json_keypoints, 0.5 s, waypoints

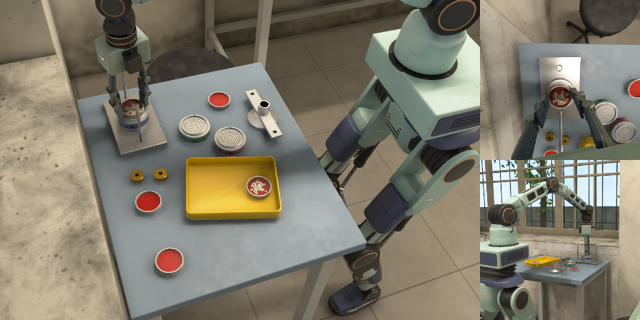R 654 -172 78, 1 -1 -100, -95 -31 0, 53. Base. Camera 733 699 929, -24 -58 -78, -95 32 5
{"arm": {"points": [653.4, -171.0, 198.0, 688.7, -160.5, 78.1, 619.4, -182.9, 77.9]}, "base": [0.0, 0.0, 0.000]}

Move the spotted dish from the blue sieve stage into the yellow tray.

{"arm": {"points": [645.9, -161.1, 309.9, 678.4, -145.7, 190.2, 615.6, -177.9, 189.7]}, "base": [-0.1, 0.1, 0.000]}
